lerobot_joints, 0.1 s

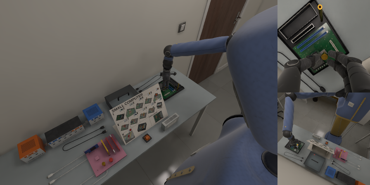R joints 80 62 -105 84 -66 -3 -23, 734 -594 82, 0 0 -100, -72 69 0, 23, tips 0 -24 176, 15 22 177, -15 22 178. Torso joints 855. Base. Camera 135 196 1065, 52 -42 -74, -65 -76 -3
{"j1.pos": 80.0, "j2.pos": 61.9, "j3.pos": -104.7, "j4.pos": 84.4, "j5.pos": -66.0, "j6.pos": -2.9, "j7.pos": -23.5, "grip.pos": 15, "thumb_x.pos": 0.0, "thumb_y.pos": -23.5, "thumb_z.pos": 176.3, "index_x.pos": 15.2, "index_y.pos": 22.1, "index_z.pos": 177.4, "middle_x.pos": -15.2, "middle_y.pos": 21.5, "middle_z.pos": 177.8, "t1.pos": 855.1, "forward.pos": 0.0, "left.pos": 0.0, "turn_left.pos": 0.0}

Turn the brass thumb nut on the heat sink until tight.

{"j1.pos": 81.3, "j2.pos": 61.6, "j3.pos": -106.7, "j4.pos": 84.4, "j5.pos": -65.2, "j6.pos": -2.2, "j7.pos": -46.5, "grip.pos": 15, "thumb_x.pos": 0.0, "thumb_y.pos": -23.5, "thumb_z.pos": 176.1, "index_x.pos": 15.2, "index_y.pos": 22.3, "index_z.pos": 177.4, "middle_x.pos": -15.2, "middle_y.pos": 20.8, "middle_z.pos": 177.7, "t1.pos": 855.0, "forward.pos": 0.0, "left.pos": 0.0, "turn_left.pos": 0.0}
